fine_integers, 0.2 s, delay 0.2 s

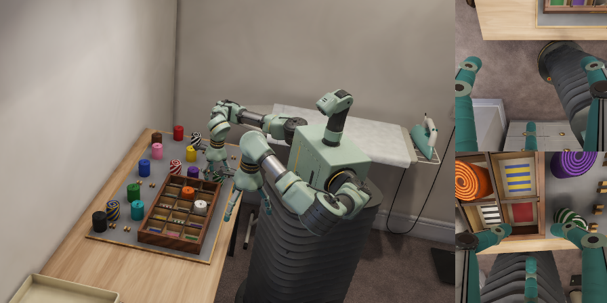R 370 -272 930, 0 0 -100, -90 -43 0, 63, tips 0 -40 147, 34 20 147, -35 20 147. L 422 164 1126, 0 0 -100, 0 -100 0, 142, tips 0 82 147, 71 -41 147, -71 -41 147. Base. Camera 900 1118 2014, -32 -78 -54, -94 32 10
36994,-27154,93048,-26598,16702,-40,6340,0,-3958,14650,3418,1983,14651,-3469,1993,14662,42194,16392,112623,-31379,-27,-8,14210,0,8201,14657,7110,-4104,14653,-7109,-4104,14653,0,0,0

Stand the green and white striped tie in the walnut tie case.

32719,-33335,92308,-24911,19138,62,6352,0,-3973,14650,3421,2030,14663,-3513,2014,14661,42178,16337,112633,-31365,-25,-19,14210,0,8202,14656,7110,-4105,14652,-7109,-4104,14653,6,-19,-2
